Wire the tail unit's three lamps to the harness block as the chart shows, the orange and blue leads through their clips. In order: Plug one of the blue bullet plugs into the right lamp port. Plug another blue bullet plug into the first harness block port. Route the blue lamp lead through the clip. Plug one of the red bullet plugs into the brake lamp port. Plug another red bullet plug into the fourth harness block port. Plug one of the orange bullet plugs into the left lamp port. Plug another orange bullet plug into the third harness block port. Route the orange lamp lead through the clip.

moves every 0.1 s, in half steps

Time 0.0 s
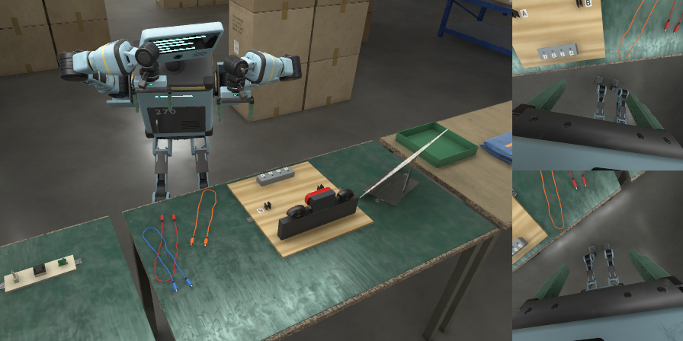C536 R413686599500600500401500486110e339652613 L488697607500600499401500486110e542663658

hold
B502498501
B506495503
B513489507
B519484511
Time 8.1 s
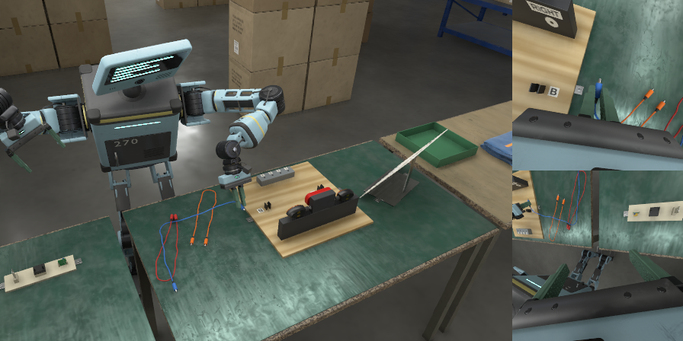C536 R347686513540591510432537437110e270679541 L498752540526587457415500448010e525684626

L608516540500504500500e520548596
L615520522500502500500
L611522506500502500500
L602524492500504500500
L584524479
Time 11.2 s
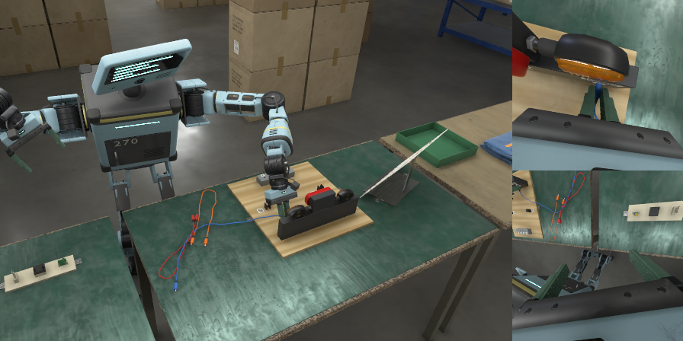C536 R347686513540591510432537437110e270679541 L540761532523587457412500452011e527692630

Le502498501
hold
hold
L500500500500500500515
hold
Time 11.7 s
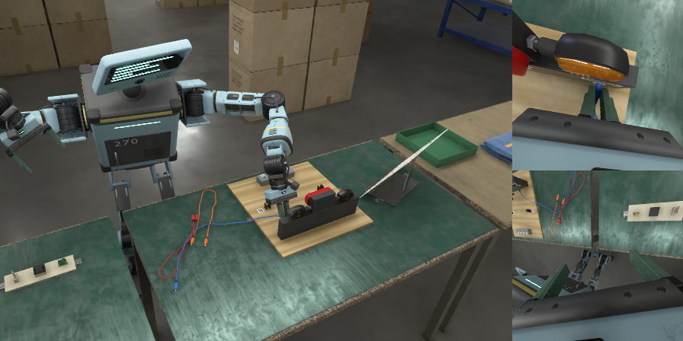C536 R347686513540591510432537437110e270679541 L540761532523587457412500452011e527692630

hold
hold
L499498502
L496486507
L488472514500504497500
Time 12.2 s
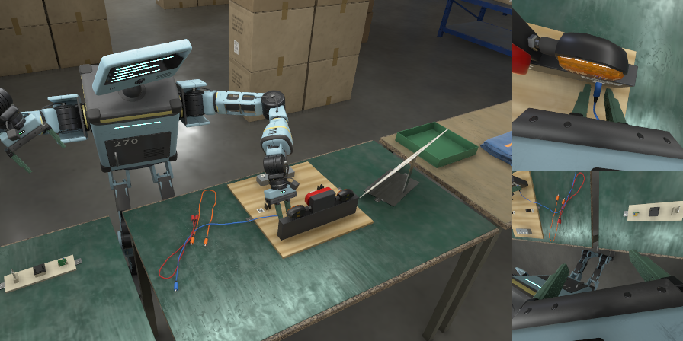C536 R347686513540591510432537437110e270679541 L540761532524587457412500452026e527692631

L461460514505520485500
L434454509511538472500
L412466495514554459500e495472488
L399486482516566453503
L397498470517570449500
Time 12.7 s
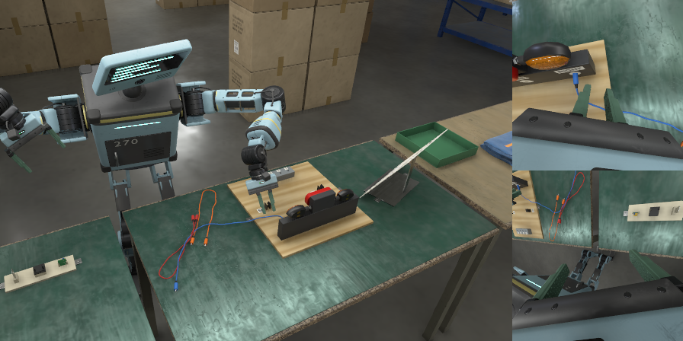C536 R347686513540591510432537437110e271680541 L521751533531583454405530490028e526687630

L402502461517570449500e483490430
L407504449517570449500e477492420
L413504436517570449500e468482412
L419506425517572449500e456480404
L426506421517572449500
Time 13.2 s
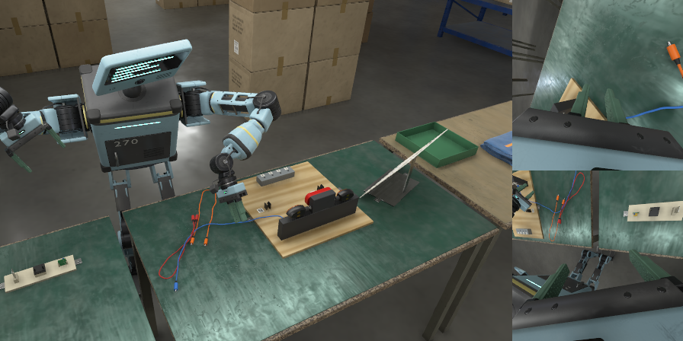C536 R347686513540591510432537437110e271679541 L496752518536574444445566552029e518682607

L429506420517570449500e454498421
L426506421517570449503
L426506421517572449500
L426504421516572448500e446500438
L426506421515572449500e441504439
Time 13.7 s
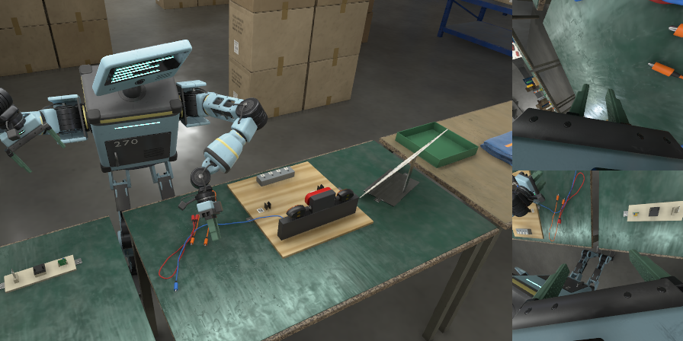C536 R347686513540591510432537437110e271680540 L478754499530569434516565575032e503681587

L426508421517572449500e442514442
L427502419517572449500e436508445
L427510422517572449500e425500446
L430508425515568452500
L434514430515564455500
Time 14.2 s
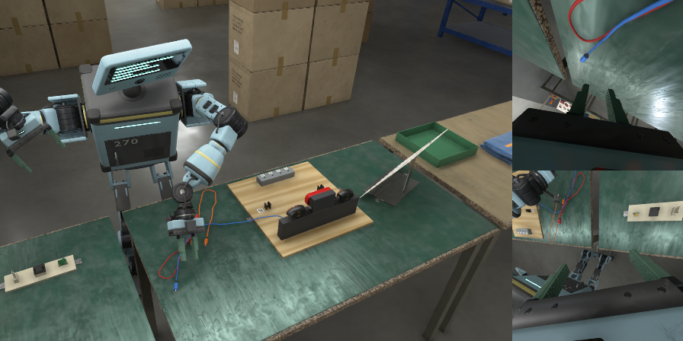C536 R347686513540591510432537437110e270679541 L456756475516568429587524542032e484682572

L449526443513556461500e439526464
L466538460510544469500e469552478
L484540481506524484500e492554488
L498528493e503536497
L502516501
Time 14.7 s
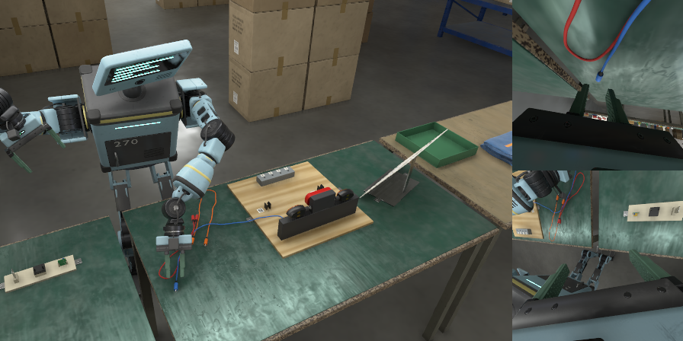C536 R347686513540591510432537437110e271680540 L447764466509571430599500513032e475693566

hold
hold
hold
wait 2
L501516490498500499496e494524495
L502530483498500499495e493542496
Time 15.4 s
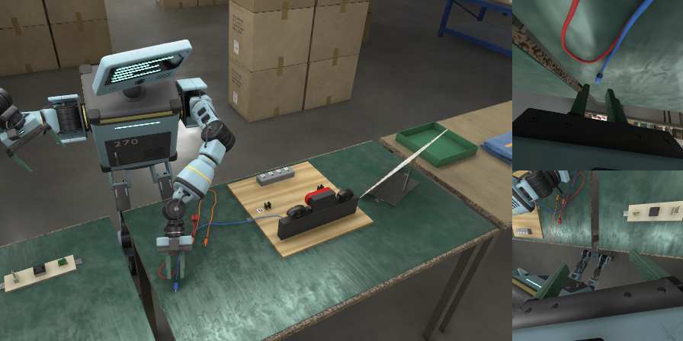C536 R347686513540591510432537437110e271680540 L447765466509571430599500513029e475695566

L500536487e491542495
L499526492500502500495
L497516497
L500506500500500500478
hold
